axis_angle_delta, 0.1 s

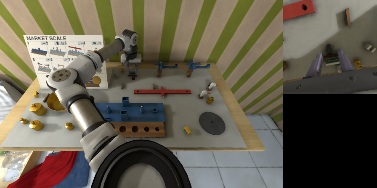R 821 56 69, 0 0 -100, 0 100 0, 38. Base. Head 0 52. Camera 245 0 586, 61 0 -79, 0 -100 0

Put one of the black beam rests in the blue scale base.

position: 0.0 -0.1 -0.4; rotation: 0.17 -0.97 0.15 0.2
head: -0.1 0.0
